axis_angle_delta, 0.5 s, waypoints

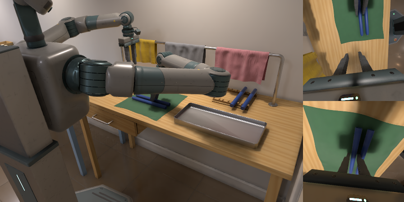R 532 -182 824, 4 34 -94, -99 13 0, 28. L 625 8 979, 0 0 -100, -99 13 0, 40. Base. Camera -428 -751 1419, 75 46 -48, 48 -87 -8

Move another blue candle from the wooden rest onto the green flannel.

right position: 1.4 -4.1 4.2; rotation: 0.01 0.00 -1.00 8.7
left position: 0.0 0.0 0.0
